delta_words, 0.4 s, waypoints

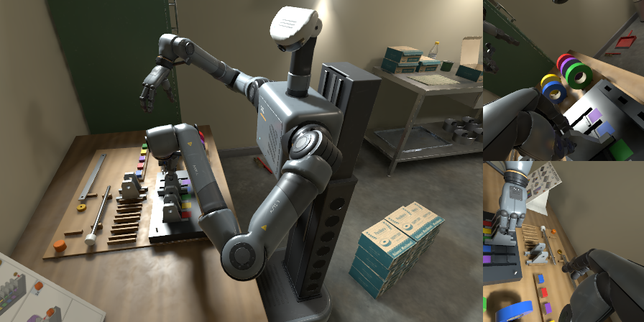R -301 411 979, 1 100 0, -58 0 -81, 96, tips 17 -13 122, 29 106 123, 6 107 125, -13 41 67. L -220 542 719, -12 99 4, 16 6 -99, 5, tips 17 -37 124, 24 -58 125, 6 -58 125, -13 -42 57. Base. Camera 673, 1 56 83, 100 -2 0

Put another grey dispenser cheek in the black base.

R right 1t500500500i500500500m500500500r500499500 L right 3 down 8 tipleft 1 close 5t503480492i499510496m500510496r500501500 B500500500
